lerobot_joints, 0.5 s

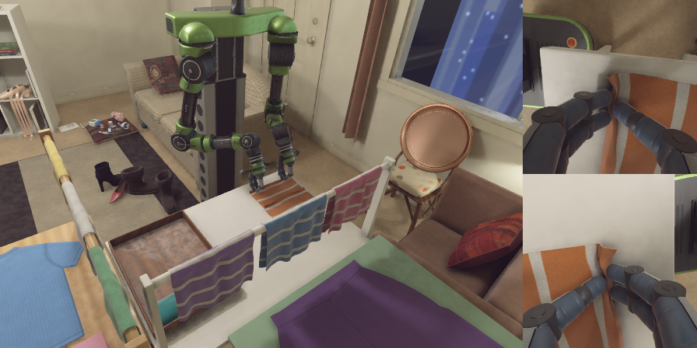R joints -34 -20 128 -23 -77 -142, 346 -69 17, -3 0 -100, -100 8 3, 1, tips 0 -12 146, 12 5 147, -12 6 147. L joints -34 -20 129 -22 -77 -147, 348 104 18, -3 0 -100, 100 1 -3, 1, tips 0 12 146, 12 -7 147, -12 -5 147. Torso joints 551. Base. Camera 1311 -816 1004, -63 50 -59, 60 80 5
{"right_j1.pos": -34.5, "right_j2.pos": -20.2, "right_j3.pos": 128.2, "right_j4.pos": -23.1, "right_j5.pos": -77.1, "right_j6.pos": -141.6, "right_grip.pos": 1, "right_thumb_x.pos": 0.0, "right_thumb_y.pos": -12.3, "right_thumb_z.pos": 145.6, "right_index_x.pos": 11.5, "right_index_y.pos": 5.0, "right_index_z.pos": 147.1, "right_middle_x.pos": -11.5, "right_middle_y.pos": 6.3, "right_middle_z.pos": 147.0, "left_j1.pos": -34.0, "left_j2.pos": -19.8, "left_j3.pos": 128.6, "left_j4.pos": -21.8, "left_j5.pos": -76.9, "left_j6.pos": -147.2, "left_grip.pos": 0, "left_thumb_x.pos": 0.0, "left_thumb_y.pos": 11.6, "left_thumb_z.pos": 145.9, "left_index_x.pos": 11.5, "left_index_y.pos": -6.8, "left_index_z.pos": 147.4, "left_middle_x.pos": -11.5, "left_middle_y.pos": -5.2, "left_middle_z.pos": 147.4, "t1.pos": 551.1, "forward.pos": 0.0, "left.pos": 0.0, "turn_left.pos": 0.0}

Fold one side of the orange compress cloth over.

{"right_j1.pos": -34.4, "right_j2.pos": -20.2, "right_j3.pos": 128.0, "right_j4.pos": -22.9, "right_j5.pos": -77.1, "right_j6.pos": -141.7, "right_grip.pos": 0, "right_thumb_x.pos": 0.0, "right_thumb_y.pos": 11.3, "right_thumb_z.pos": 133.8, "right_index_x.pos": 11.5, "right_index_y.pos": -14.5, "right_index_z.pos": 137.3, "right_middle_x.pos": -11.5, "right_middle_y.pos": -13.2, "right_middle_z.pos": 138.1, "left_j1.pos": -33.9, "left_j2.pos": -19.8, "left_j3.pos": 128.3, "left_j4.pos": -21.7, "left_j5.pos": -77.0, "left_j6.pos": -147.3, "left_grip.pos": 0, "left_thumb_x.pos": 0.0, "left_thumb_y.pos": -12.5, "left_thumb_z.pos": 133.4, "left_index_x.pos": 11.5, "left_index_y.pos": 14.7, "left_index_z.pos": 138.0, "left_middle_x.pos": -11.5, "left_middle_y.pos": 15.3, "left_middle_z.pos": 137.7, "t1.pos": 550.8, "forward.pos": -0.2, "left.pos": -0.2, "turn_left.pos": 0.0}
